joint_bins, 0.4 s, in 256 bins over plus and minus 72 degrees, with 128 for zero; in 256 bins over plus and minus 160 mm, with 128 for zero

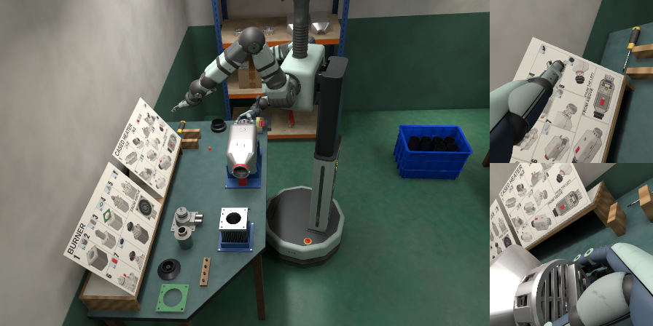R joints 69 27 28 100 -61 -3 -23, 333 30 912, -34 94 -3, 93 33 -17, 81, tips 12 -10 103, 18 84 105, 4 84 106, -11 81 102. L joints 170 17 -25 121 -15 -14 -38, 454 329 1152, -1 0 -100, -97 25 1, 22, tips 47 -87 62, 22 -119 84, 4 -126 89, -15 -121 82. Torso joints 820. Base. Camera -286 1430 2060, 30 -67 -68, -93 -35 -7

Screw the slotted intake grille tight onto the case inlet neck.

127 126 129 128 128 130 127 210 128 128 128 127 129 128 128 128 128 128 128 128 128 128 128 128 128 128 128 71 128 128 128 128 128 128 128 128 128 128 128 128 128 128 128 128
